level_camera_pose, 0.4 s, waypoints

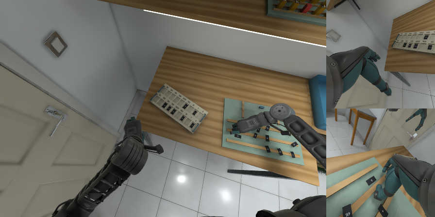R 409 721 173, 0 100 0, -98 0 -21, 28, tips 16 17 107, 16 77 108, 7 43 74, -10 41 66. L -101 577 129, 0 100 0, 27 0 -96, 96, tips 15 12 123, 21 -106 124, 4 -106 125, -13 -107 122. Base. Head -15 66. Camera 756, 0 92 40, 100 0 0
R602680293500600500402500479028t500500500i500500500m500500500r500500500 L475644282500600500527500404096t500500500i500500500m500500500r500500500 B500500500 E500500

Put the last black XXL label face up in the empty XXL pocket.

R605681289500600500404500530029
